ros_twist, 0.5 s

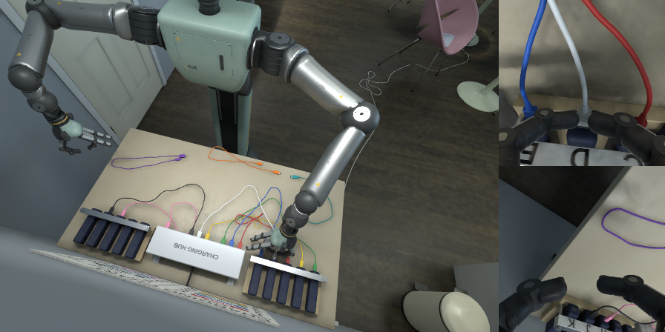R 466 -434 138, 19 16 -97, -65 76 0, 26, tips 0 -23 129, 23 101 130, 0 21 131, -23 100 131. L 628 412 41, 41 -8 -91, 4 100 -7, 7, tips 0 15 129, 23 -96 134, 0 -10 131, -23 -104 128. Base. Camera 768 305 966, -46 -8 -89, -26 96 5

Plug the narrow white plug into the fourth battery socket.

right_twist: {linear: {x: 0.000, y: 0.000, z: 0.000}, angular: {x: 0.00, y: 0.00, z: 0.00}}
right_gripper: {position: 0.026}
right_thumb: {thumb_x: 0.000, thumb_y: 0.000, thumb_z: 0.000}
right_index: {index_x: 0.000, index_y: 0.000, index_z: 0.000}
right_middle: {middle_x: 0.000, middle_y: 0.000, middle_z: 0.000}
right_ring: {ring_x: 0.000, ring_y: 0.000, ring_z: 0.000}
left_twist: {linear: {x: 0.021, y: -0.001, z: 0.002}, angular: {x: 0.00, y: 0.00, z: -0.02}}
left_gripper: {position: 0.000}
left_thumb: {thumb_x: 0.000, thumb_y: 0.000, thumb_z: 0.000}
left_index: {index_x: 0.000, index_y: 0.000, index_z: 0.000}
left_middle: {middle_x: 0.000, middle_y: 0.000, middle_z: 0.000}
left_ring: {ring_x: 0.000, ring_y: 0.000, ring_z: 0.000}
cmd_vel: {linear: {x: -0.001, y: 0.000}, angular: {z: 0.001}}
